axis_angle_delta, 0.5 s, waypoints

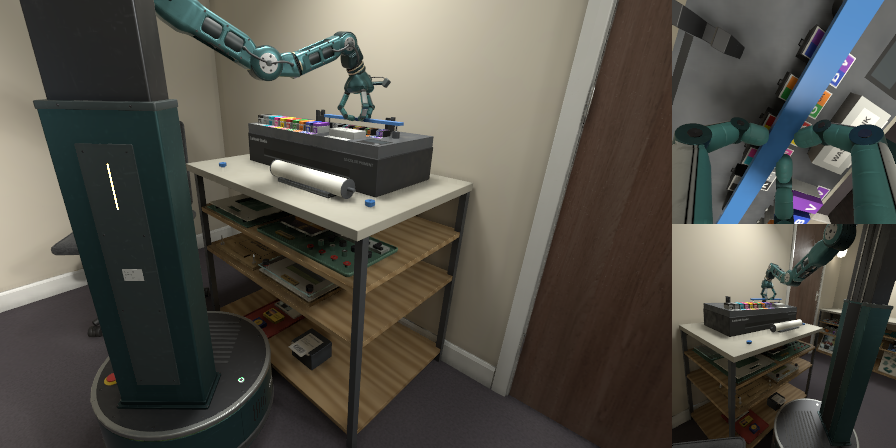R 346 -548 967, -12 -3 -99, -70 71 7, 28, tips 0 -26 136, 18 10 135, -18 10 135. Base. Camera -897 -460 1107, 92 -1 -38, -1 -100 2

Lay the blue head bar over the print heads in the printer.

position: -0.2 0.2 -0.4; rotation: -0.42 -0.34 0.84 0.1; gripper: 1.3; thumb: 0.0 0.8 -0.5; index: 0.0 -0.6 -0.2; middle: 0.2 -0.6 -0.3
base: 0.0 0.0 0.0
